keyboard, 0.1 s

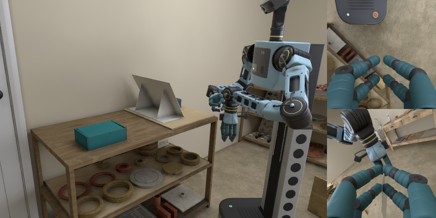R 313 366 1301, 0 15 -99, -88 47 7, 0, tips 19 -4 130, 19 9 130, -19 8 131, -19 -5 131. L 324 474 1125, 0 100 0, 3 0 -100, 4, tips 19 10 131, 19 -10 131, -19 -10 131, -19 10 131. Base. Camera 565, 1 28 96, 100 -2 0

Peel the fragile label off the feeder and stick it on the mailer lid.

B 3 3 -0.3
